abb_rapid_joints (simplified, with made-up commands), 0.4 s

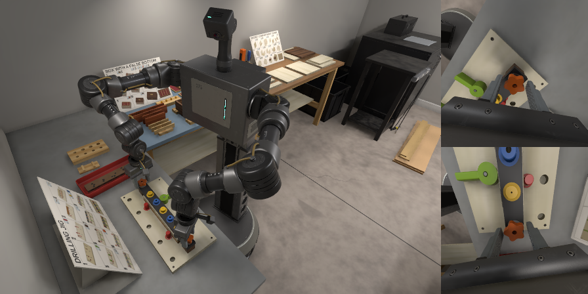R joints 93 19 -114 114 -68 -6 95, 441 -145 87, 0 -1 -100, 100 -4 0, 50. L joints 96 26 -118 100 -64 1 -89, 513 208 87, 0 0 -100, 95 31 0, 50. Torso joints 788. Base. Camera 867 587 948, -63 -45 -63, -61 79 4
T_ROB_R: MoveAbsJ [93.4,19.2,-113.7,113.7,-68.4,-6.0,95.3], v10, fine, tool0;
T_ROB_R: g_MoveTo 49.8;
T_ROB_L: MoveAbsJ [95.9,25.7,-118.4,100.5,-63.6,0.9,-88.6], v10, fine, tool0;
T_ROB_L: g_MoveTo 49.8;
Set_torso [788.3];
Set_base [0.0,0.0,0.0];

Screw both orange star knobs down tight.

T_ROB_R: MoveAbsJ [95.7,18.6,-116.8,114.6,-65.2,-5.4,51.5], v40, fine, tool0;
T_ROB_L: MoveAbsJ [93.0,26.9,-112.5,100.0,-68.6,-1.2,-39.7], v60, fine, tool0;
Set_torso [786.3];
